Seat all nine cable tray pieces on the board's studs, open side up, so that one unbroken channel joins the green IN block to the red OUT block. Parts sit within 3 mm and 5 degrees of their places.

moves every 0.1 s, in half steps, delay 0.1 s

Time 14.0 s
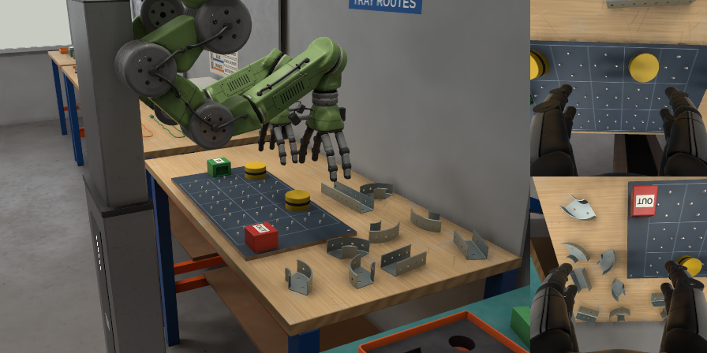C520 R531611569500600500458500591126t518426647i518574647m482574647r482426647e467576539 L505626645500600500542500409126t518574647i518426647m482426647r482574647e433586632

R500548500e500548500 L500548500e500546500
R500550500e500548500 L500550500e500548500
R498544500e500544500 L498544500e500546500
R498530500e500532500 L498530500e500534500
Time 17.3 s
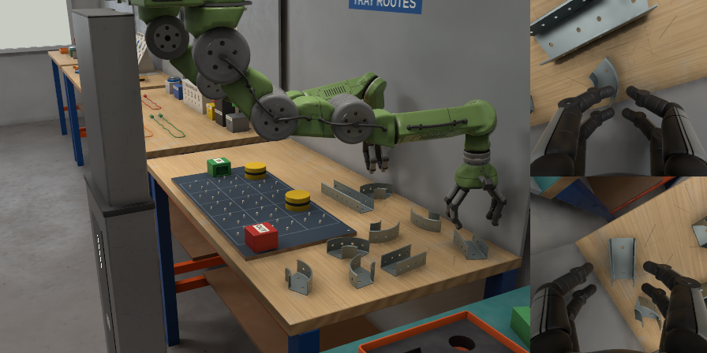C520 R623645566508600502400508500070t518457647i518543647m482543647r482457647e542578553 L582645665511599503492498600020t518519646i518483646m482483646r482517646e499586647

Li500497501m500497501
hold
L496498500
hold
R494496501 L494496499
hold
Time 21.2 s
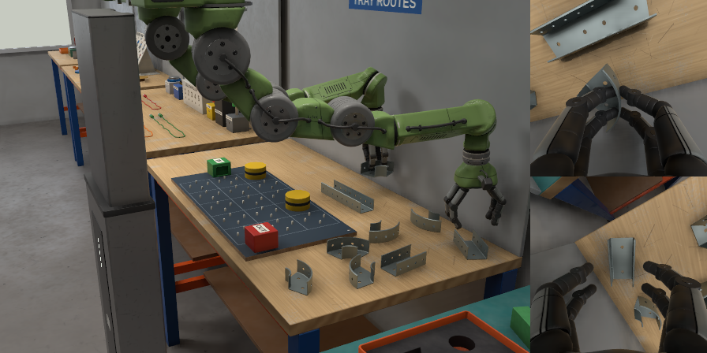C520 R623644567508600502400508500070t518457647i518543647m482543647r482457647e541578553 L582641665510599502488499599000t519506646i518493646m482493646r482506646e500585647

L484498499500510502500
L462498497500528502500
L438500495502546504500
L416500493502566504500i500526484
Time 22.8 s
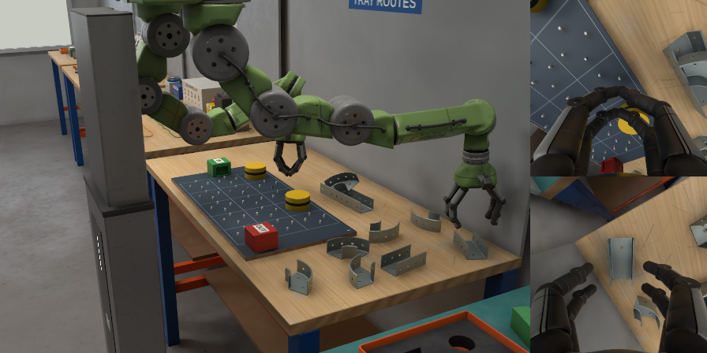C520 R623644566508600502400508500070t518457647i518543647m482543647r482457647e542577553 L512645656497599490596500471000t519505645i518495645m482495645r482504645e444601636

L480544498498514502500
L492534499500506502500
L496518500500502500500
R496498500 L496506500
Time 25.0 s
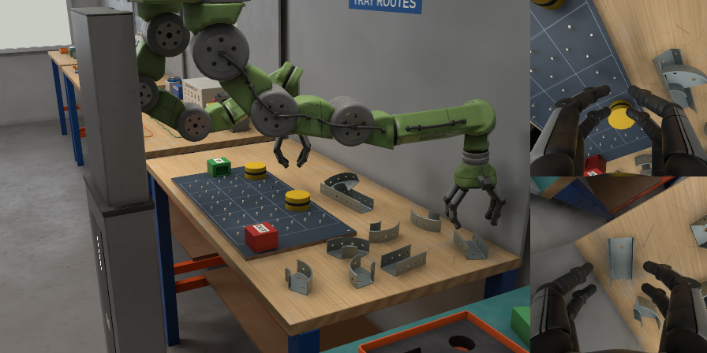C520 R623644567508600501400508500070t518457647i518543647m482543647r482457647e542578553 L521635658508600498599492510024t519520647i518480647m482481647r482520647e446598636

L564500508504418474500
L563498510500420472500
L564500508497420470500
L564506508493420467500
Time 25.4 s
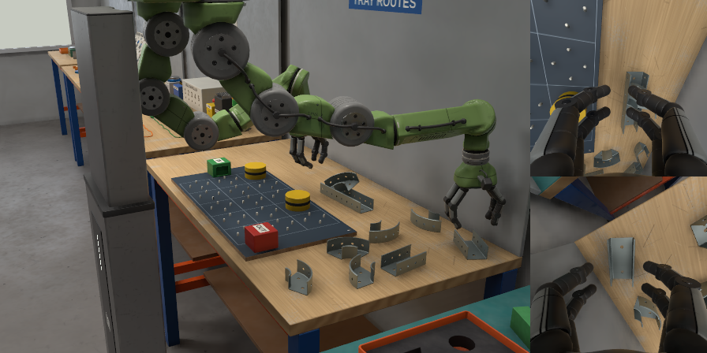C520 R623644567508600501400508500070t518457647i518543647m482543647r482457647e541578553 L536636660525597509573476564024t519520647i518480647m482480647r482520647e451606637

L562510507491424465500
L554510507489434467500
L544510506491446471500
L528508504494466481500
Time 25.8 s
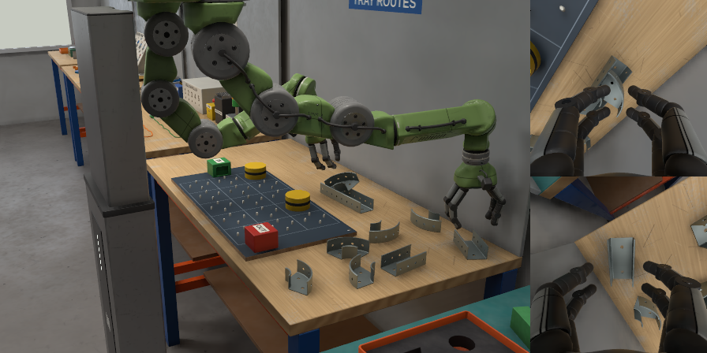C520 R623644567508600502400508500070t518457647i518543647m482543647r482457647e541578553 L548638662539590518528470591024t519520647i518480647m482480647r482520647e454611636

L512504501495484490500
hold
L498500502500498498500
hold
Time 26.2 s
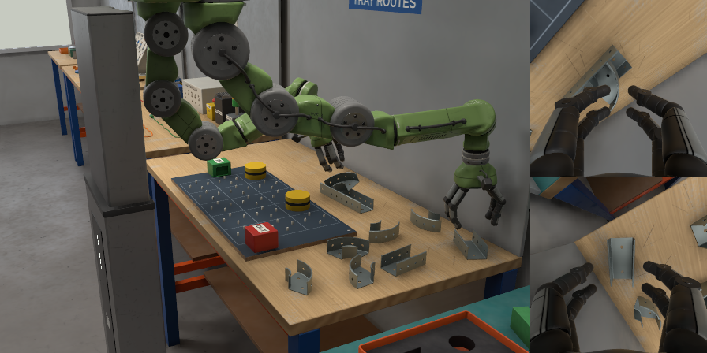C520 R623644567508600502400508500070t518457647i518543647m482543647r482457647e541578553 L550639662541589519519471594024t519520647i518480647m482480647r482520647e454611636

hold
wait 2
Re504506500 L502508498502498500500e508510501
L506520499504498500500
L512532503506498501500
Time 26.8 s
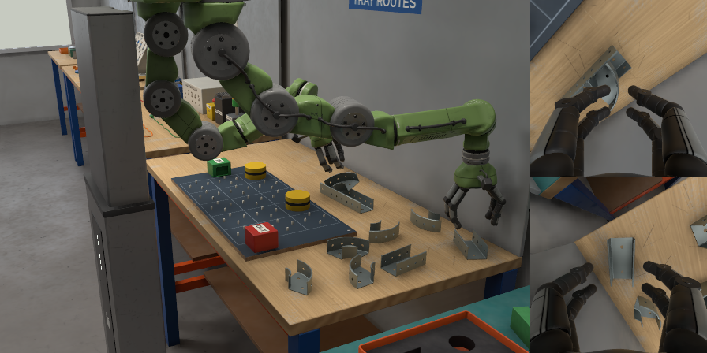C520 R623645567508600502400508500070t518457647i518543647m482543647r482457647e541579553 L551640662541589521518470593024t519520647i518480647m482480647r482520647e454613636

L515536507506498501500t500497500i500503500m500503500r500497500
L513534507t500495498i500507498m500507498r500494498
L509528507t500497500i500502500m500502500r500498500
L506516505t500495500i500504500m500504500r500496500
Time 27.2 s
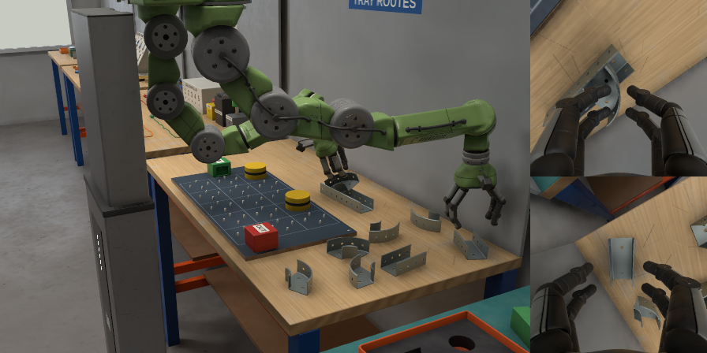C520 R623644567508600502400508500070t518457647i518543647m482543647r482457647e541579553 L554647663540588524518467593017t519517646i518484646m482484646r482516646e456614636

L502508502i500503501m500503501
L498502502t500495500i500504500m500504500r500496500
L498502502t500495500i500505500m500505500r500496500
Lt500495500i500505500m500505500r500496500
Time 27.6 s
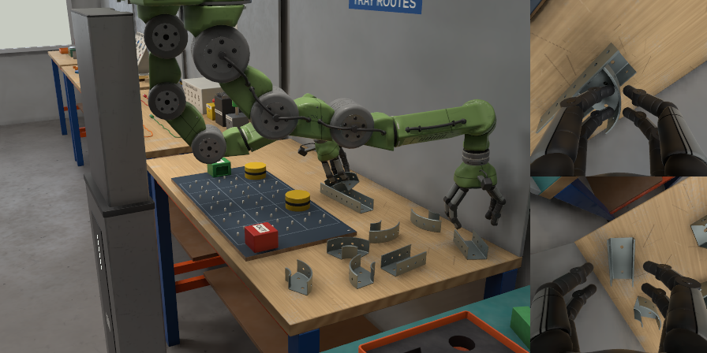C520 R623644567508600502400508500070t518457647i518543647m482543647r482457647e541579553 L555649664540588524518467593009t519512647i518487647m482487646r482513646e456614636

Lt500495500i500505500m500505500r500496500
L498500502t500495500i500505500m500505500r500496500
Lt499500500i500501500m500502500r500496500
Lt500501500m500500499r500496501
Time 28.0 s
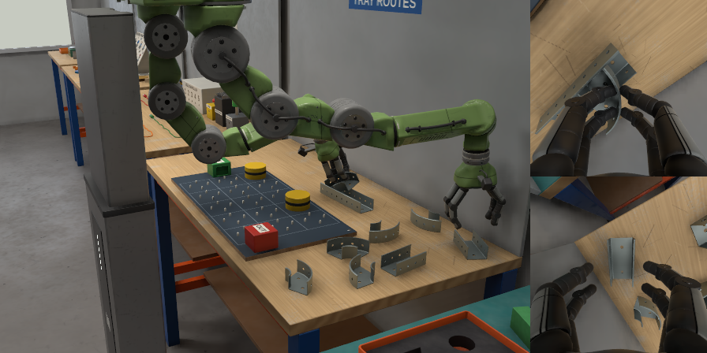C520 R623644567508600502400508500070t518457647i518543647m482543647r482457647e541579553 L555650664540588524518467593001t519508647i518491647m482491647r482509646e456614636

Lt500495498i500507497m500506497r500495498
L498496500t500485494i500519491m500519491r500484492
L498492500t500478488i500529483m500529483r500474483
L498480500t500477487i500532480m500532481r500471481
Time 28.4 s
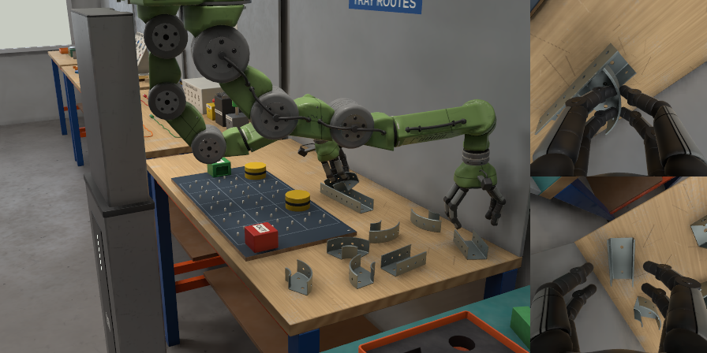C520 R623644567508600502400508500070t518457647i518543647m482543647r482457647e541579553 L555649664540588524518467593000t519506647i518492647m482493646r482507646e456614636

L498466500
L498458500i500532480r500472482
L498456500m500530482
L498464502
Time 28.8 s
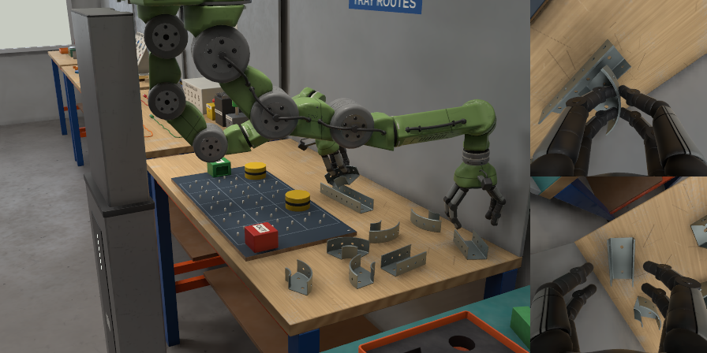C520 R623644567508600502400508500070t518457647i518543647m482543647r482457647e541579553 L555643664541588524518467593000t519505646i518492646m482493646r482506646e458612636

L498476502
L498486502
L498494500
hold
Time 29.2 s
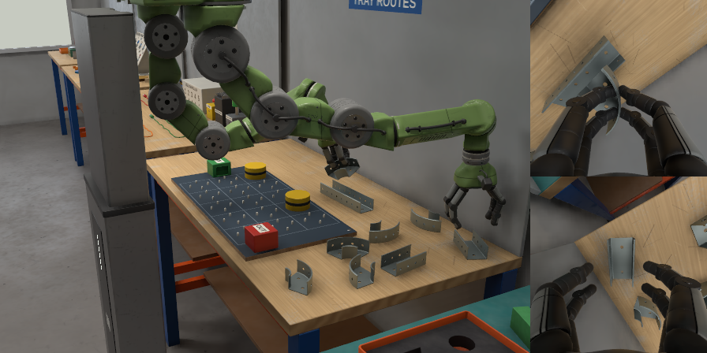C520 R623644567508600502400508500070t518457647i518543647m482543647r482457647e541579553 L555638664540588524518467593000t519505646i518492646m482493646r482506646e459611636

hold
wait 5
L494500499500502502500
L488500499504510504500
L472500498507526513500
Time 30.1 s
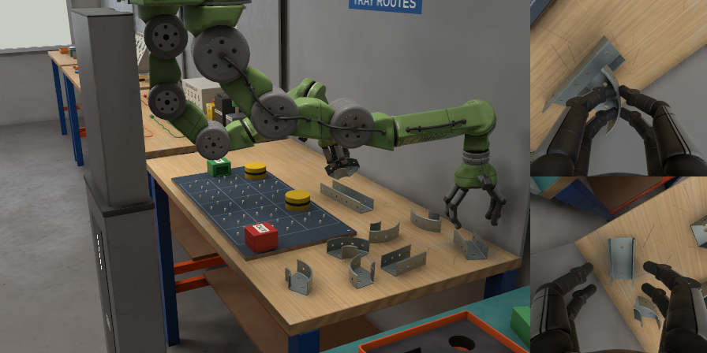C520 R623644567508600502400508500070t518457647i518543647m482543647r482457647e541579553 L555638664540589524520467592000t519505646i518492646m482493646r482506646e458611636

L454502494510542523500
L438502493513558529500
L429504490515572533500
L425504487513578535500
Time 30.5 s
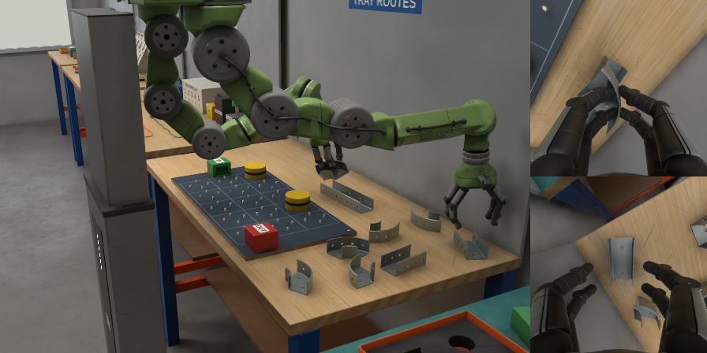C520 R623644567508600502400508500070t518457647i518543647m482543647r482457647e541579553 L544639662532593519555466576000t519505646i518492646m482493646r482506646e453610636

L423504487509580535500
L423504489505582535500
L423504489503582532500
L423504489499582530500
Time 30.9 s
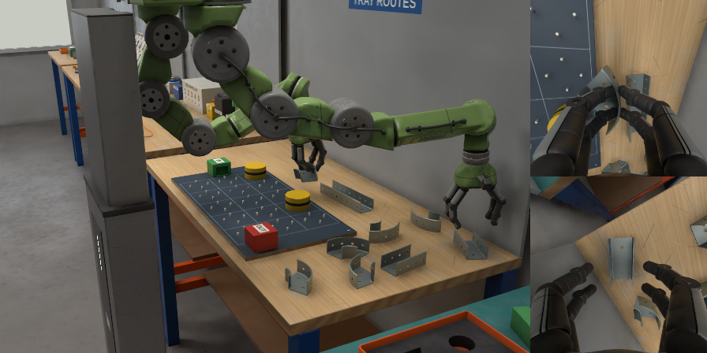C520 R623644567508600502400508500070t518457647i518543647m482543647r482457647e541579553 L528640659517598510594481528000t519505646i518492646m482493646r482506646e446606635

L425506489498582528500
L435514490494570522500
L449526491494556518500
L466540495495536512500
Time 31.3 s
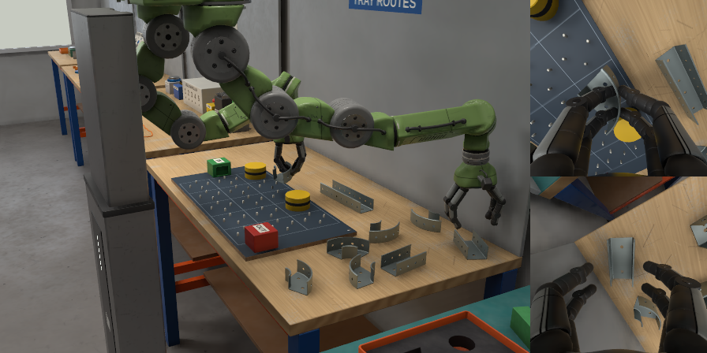C520 R623644567508600502400508500070t518457647i518543647m482543647r482457647e541579553 L513643657503600502597498475000t519505646i518492646m482493646r482506646e440602634

L482546498497518506500
L492534499
L498518500
L498508500500500500500
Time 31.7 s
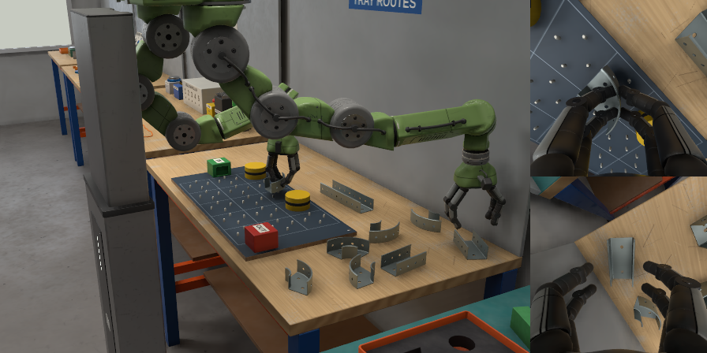C520 R623644567508600501400508500070t518457647i518543647m482543647r482457647e541579553 L510651656499600501593501462000t519505646i518492646m482493646r482506646e438604633

hold
hold
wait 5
L496500500
L496502500
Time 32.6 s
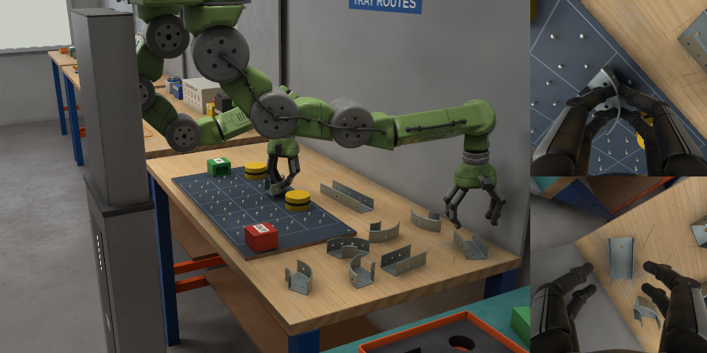C520 R623644567508600502400508500070t518457647i518543647m482543647r482457647e541579553 L510652656499600501593501462000t519505646i518492646m482493646r482506646e438604633

L496506500
L496508500
L498510500
L498512500m500529483
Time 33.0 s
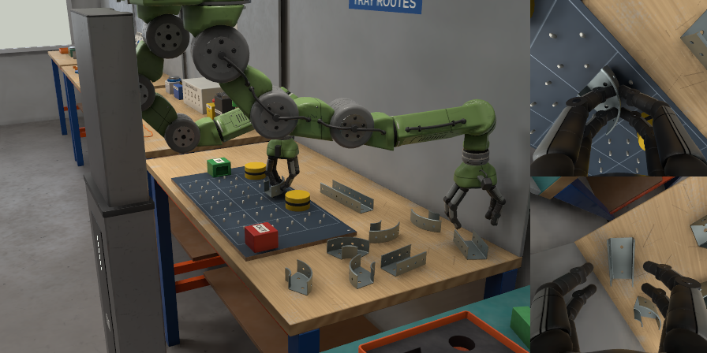C520 R623644567508600502400508500070t518457647i518543647m482543647r482457647e541579553 L509654656499600500593501462000t519505646i518492646m482493646r482506646e437605633

L498512500
L498508500
L498504500
L498502500
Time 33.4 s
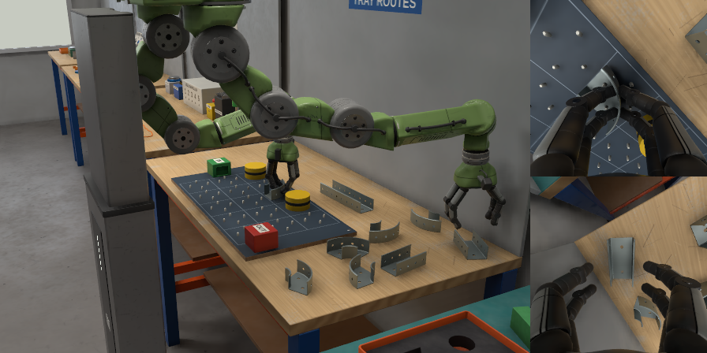C520 R623644567508600502400508500070t518457647i518543647m482543647r482457647e541579553 L510656656499600500593501462000t519505646i518492646m482493646r482506646e437606633

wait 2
Lt500489495i500518492m500516493r500484492
L498498500t499500500i500501500m500501500r500499500
Lt500501500i500499500m500499500r500501500
L498496500i500501500m500501500r500499500
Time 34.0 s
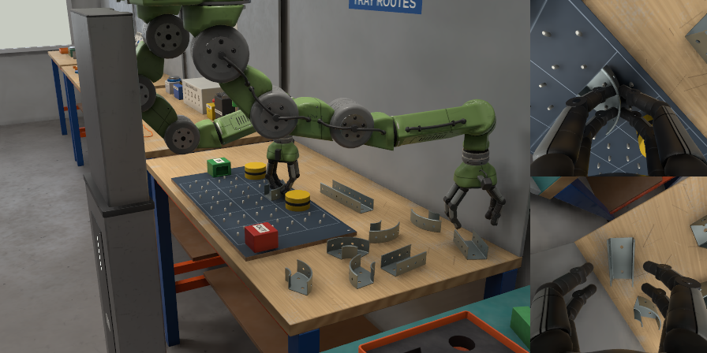C520 R623644567508600502400508500070t518457647i518543647m482543647r482457647e541579553 L510656656499600501593501462001t519507647i518491647m482492647r482508646e437606633

L498492500i500500499m500500499r500500499
L498484500t500500499i500500499m500500499r500500499
L498468500t500508499i500494499m500493499r500507499
L500454500500498500500t500516500i500487499m500486500r500515500
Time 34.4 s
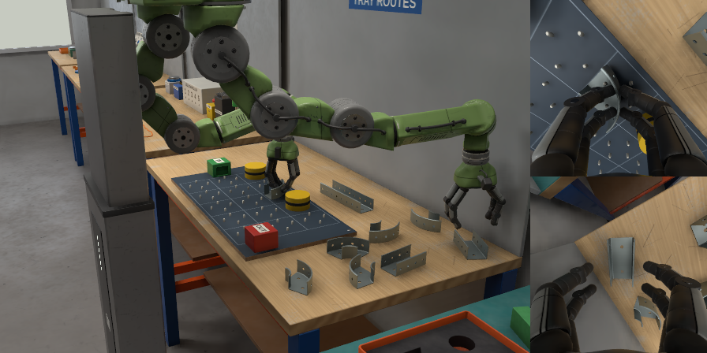C520 R623644567508600501400508500070t518457647i518543647m482543647r482457647e541579553 L510652656499600501593501462004t519509646i518489647m482490646r482510646e438605633

L506450499500494500500t500519500i500482499m500481500r500520500
L518454498500488500500t500518500i500482500m500481500r500520501
L545468494500476500500t500516500i500482500m500482500r500518500
L573484490500460500500t500516500i500483500m500483500r500517500
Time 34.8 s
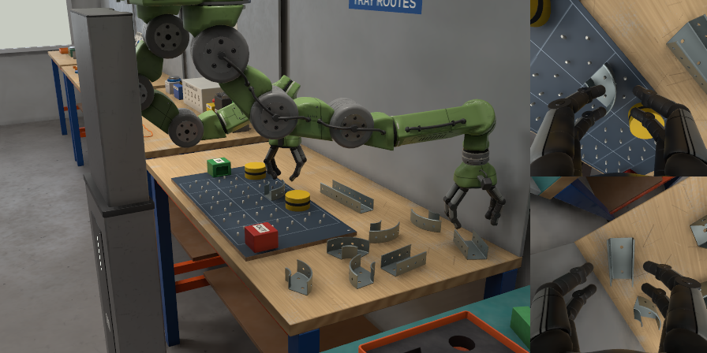C520 R623644567508600502400508500070t518457647i518543647m482543647r482457647e542579553 L515643655499600501596501472047t519532646i518469646m482468646r482532646e443601635

L599496489500446500500i500488500m500489500r500511500
L616498486500436498500
L622498485500432496500
L620500482500434496500
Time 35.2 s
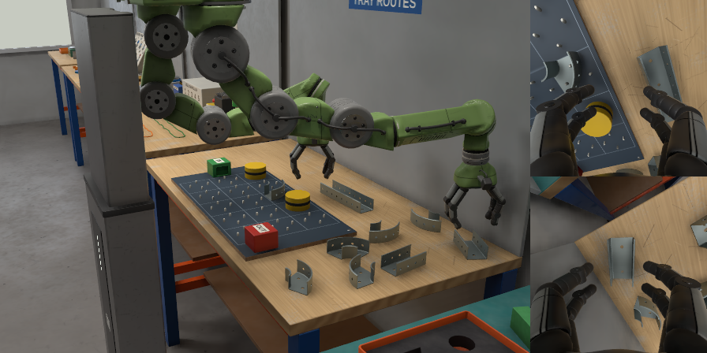C520 R623644567508600501400508500070t518457647i518543647m482543647r482457647e541579553 L538643653498600500599502516069t519543646i518457646m482458646r482542646e466600638

L602502485500442496500
L577502491500454496500
L547504494498472496500
L520502498498486496500
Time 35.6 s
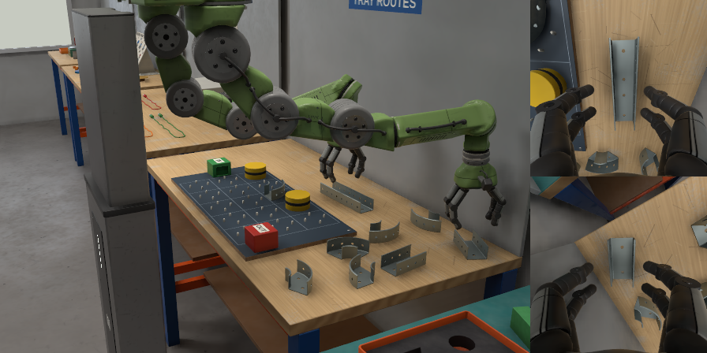C520 R623645567508600502400508500070t518457647i518543647m482543647r482457647e541579553 L556644650498600500588502548070t519543646i518457646m482458646r482542646e482597639

L504500500
hold
L498500502500500498500
hold
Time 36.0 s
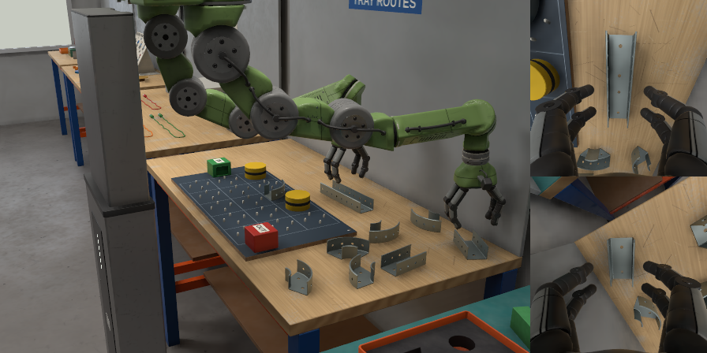C520 R623644567508600502400508500070t518457647i518543647m482543647r482457647e541579553 L557644650500600500587500550070t519543646i518457646m482458646r482542646e482597639

hold
L498512500
L498526502
L498540502
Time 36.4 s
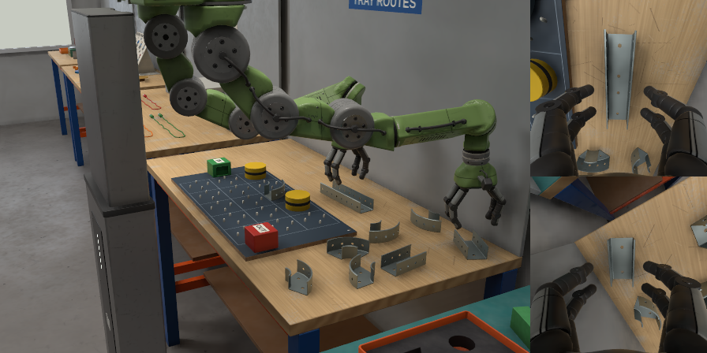C520 R623644567508600502400508500070t518457647i518543647m482543647r482457647e541579553 L557647650500600500587500550070t519543646i518457646m482458646r482542646e482598639

L498548502t500497500i500503500m500503500r500497500
L498546500t500496500i500506500m500506500r500495500
L498536500t500490499i500514499m500514499r500486499
L496524502t500496500i500504500m500503500r500496500
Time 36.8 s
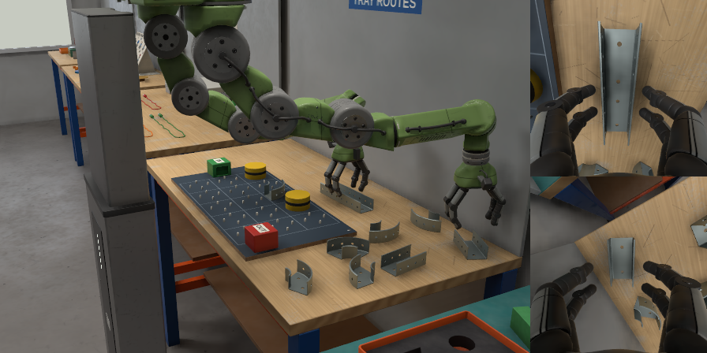C520 R623644567508600502400508500070t518457647i518543647m482543647r482457647e541579553 L558657650499600500587501550059t519538646i518463646m482463646r482537646e481601639

L496512502t500496500i500505500m500505500r500495500
L498504502t500490499i500513498m500514498r500487498
Lt500480496i500527493m500528493r500473493
L498500500t500477493i500532489m500532489r500468489
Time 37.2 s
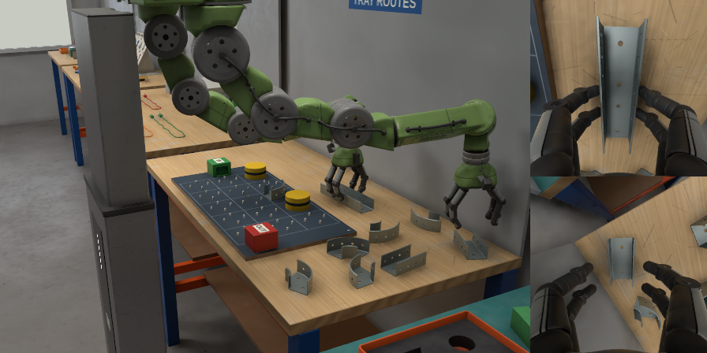C520 R623644567508600502400508500070t518457647i518543647m482543647r482457647e541579553 L557659650500600500587500550045t519531646i518470646m482470646r482531646e481601639

Lm500531489
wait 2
L496496500
L496488500
L498468502
L498448502
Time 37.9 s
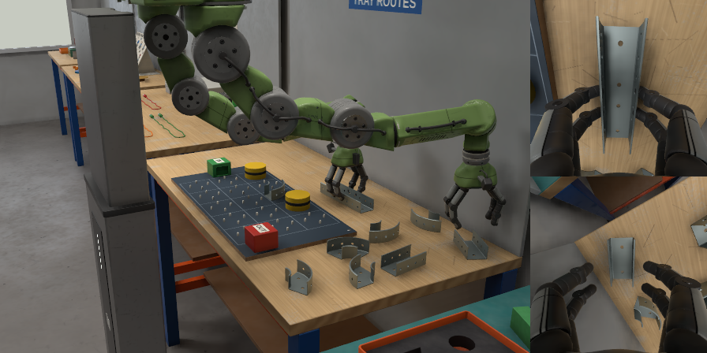C520 R623644567508600502400508500070t518457647i518543647m482543647r482457647e541579553 L557657650500600500587500550044t519530646i518470646m482470646r482530646e481601639

L498434502
L498430500
L498442500
L498460500
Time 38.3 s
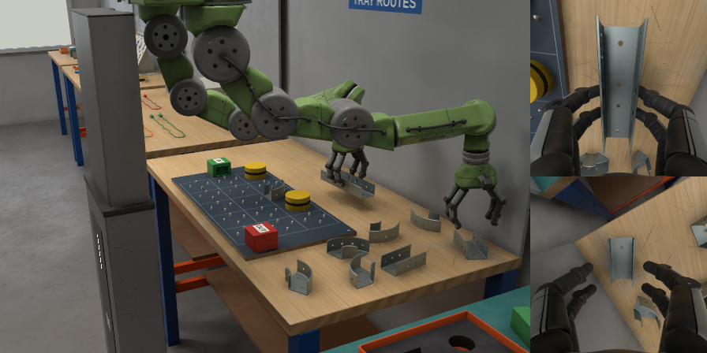C520 R623644567508600502400508500070t518457647i518543647m482543647r482457647e541579553 L558644650501600500587500550044t519530646i518470646m482470646r482530646e482597639

L498478502
hold
hold
hold
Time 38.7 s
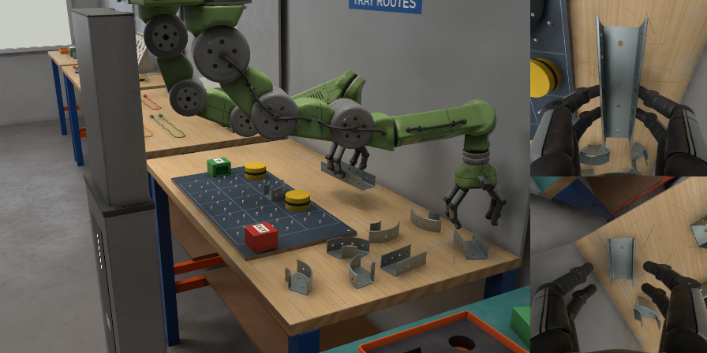C520 R623644567508600502400508500070t518457647i518543647m482543647r482457647e541579553 L558641650500600500587500550044t519530646i518470646m482470646r482530646e483596639

L490498497
L483496490
L462496479500502500500
L439496464
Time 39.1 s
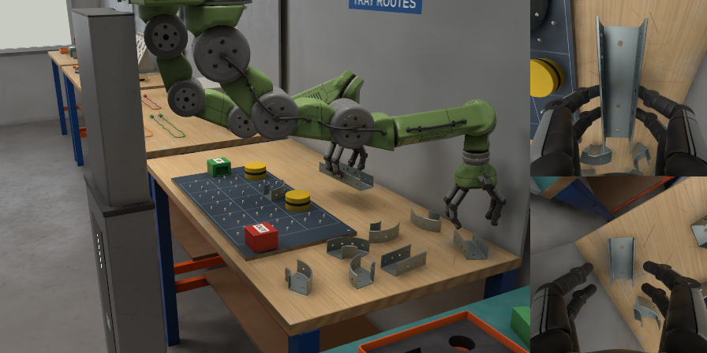C520 R623644567508600502400508500070t518457647i518543647m482543647r482457647e541579553 L554641648500600500587500549044t519530646i518470646m482470646r482530646e479597638

L414498450500502500500
L397498439500504500500
L388500432
L386500432500504502500
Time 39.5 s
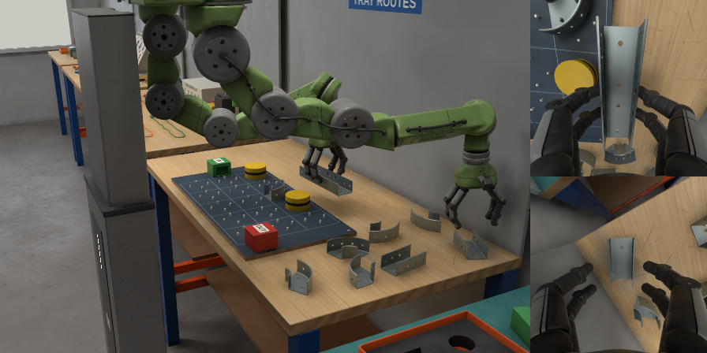C520 R623644566508600502400508500070t518457647i518543647m482543647r482457647e541579553 L534640636501600500588499548044t519530646i518470646m482470646r482530646e460603633

L386500432
L388500432498504504500
L388500432498504504500
L386500430500504502500
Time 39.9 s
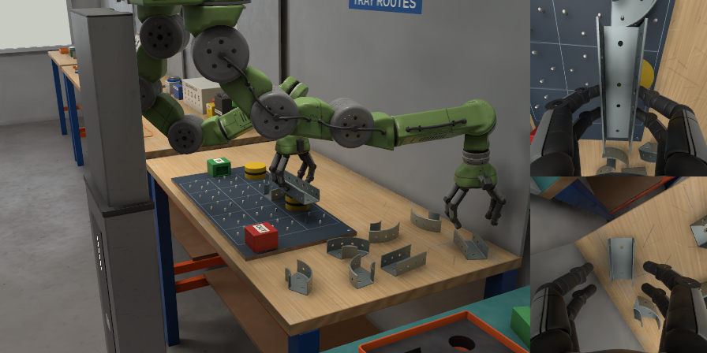C520 R623644567508600502400508500070t518457647i518543647m482543647r482457647e542579553 L510640621501600500589499545044t519530646i518470646m482470646r482530646e438605631

L386502430500504502500
L388502432
L399502441498502504500
L416506450
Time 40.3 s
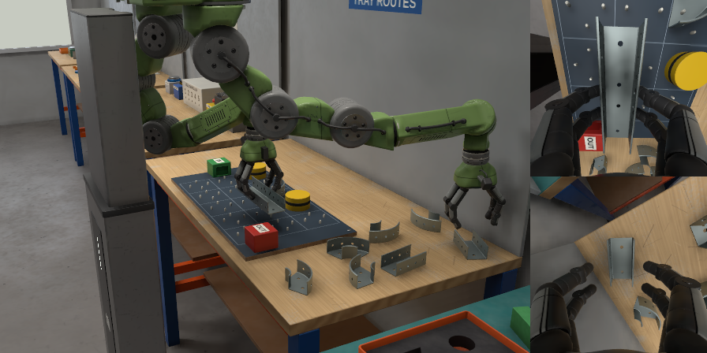C520 R623644567508600502400508500070t518457647i518543647m482543647r482457647e542579553 L487640607501600500590499543044t519530646i518470646m482470646r482530646e421606637

L443520467498502502500
L466532481
L485540491
L494542495
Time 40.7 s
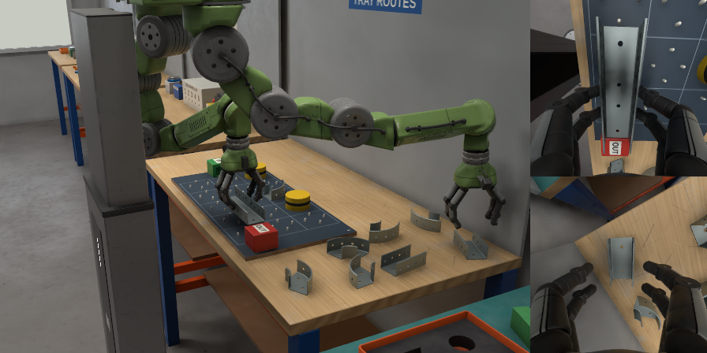C520 R623644567508600501400508500070t518457647i518543647m482543647r482457647e542579553 L479646602501600500590499543044t519530646i518470646m482470646r482530646e418611641

L496532500
L496518500
hold
hold
